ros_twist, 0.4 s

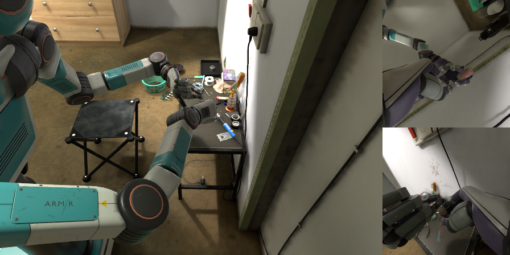R 500 386 615, -23 76 -60, 95 31 3, 14, tips 15 34 122, 24 63 123, 6 62 122, -8 29 67, -17 30 60. L 494 395 666, 97 -26 -5, 26 97 2, 0, tips 16 -43 122, 16 -62 122, 6 -33 74, -8 -29 68, -17 -31 60. Camera 486 -317 1223, -2 70 -72, 100 2 0

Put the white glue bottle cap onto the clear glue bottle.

right_twist: {linear: {x: -0.001, y: 0.000, z: 0.001}, angular: {x: 0.00, y: 0.00, z: 0.00}}
right_gripper: {position: 0.000}
right_thumb: {thumb_x: 0.000, thumb_y: 0.000, thumb_z: 0.000}
right_index: {index_x: 0.000, index_y: 0.000, index_z: 0.000}
right_middle: {middle_x: 0.000, middle_y: 0.000, middle_z: 0.000}
right_ring: {ring_x: 0.000, ring_y: 0.000, ring_z: 0.000}
right_little: {little_x: 0.000, little_y: 0.000, little_z: 0.000}
left_twist: {linear: {x: -0.004, y: -0.001, z: -0.006}, angular: {x: 0.00, y: 0.00, z: 0.00}}
left_gripper: {position: 0.000}
left_thumb: {thumb_x: 0.000, thumb_y: 0.000, thumb_z: 0.000}
left_index: {index_x: 0.000, index_y: 0.000, index_z: 0.000}
left_middle: {middle_x: 0.000, middle_y: 0.000, middle_z: 0.000}
left_ring: {ring_x: 0.000, ring_y: 0.000, ring_z: 0.000}
left_little: {little_x: 0.000, little_y: 0.000, little_z: 0.000}
